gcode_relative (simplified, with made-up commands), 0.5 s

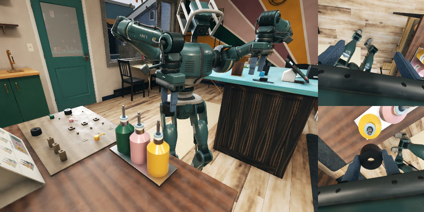R 496 -312 1097, 0 0 -100, -97 -25 0, 46. L 401 142 1194, 0 0 -100, 47 -88 0, 110. Base. Camera 984 -482 1307, -89 25 -38, 26 97 2

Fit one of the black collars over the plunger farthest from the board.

T1 G91 G1 X0.2 Y1.0 Z-8.6 A0.0 B-0.4 C3.0 S36.5
